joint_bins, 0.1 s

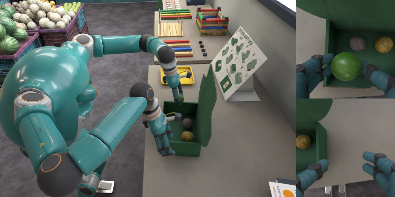R joints 102 77 -62 119 -99 85 -22, 526 -209 180, 37 1 -93, -1 -100 -1, 59, tips 0 -39 145, 12 38 147, -12 38 146. L joints 98 47 -54 101 -109 100 -20, 555 85 147, 27 0 -96, 0 -100 0, 41, tips 0 31 145, 12 -27 146, -12 -27 146. Torso joints 404. Base. Camera 535 -711 790, -12 77 -63, 99 12 -4

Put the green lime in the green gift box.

128 128 128 128 128 128 128 120 128 128 128 128 128 128 128 128 128 132 116 124 123 125 129 135 53 128 128 128 128 128 128 128 128 128 128 128 128 128
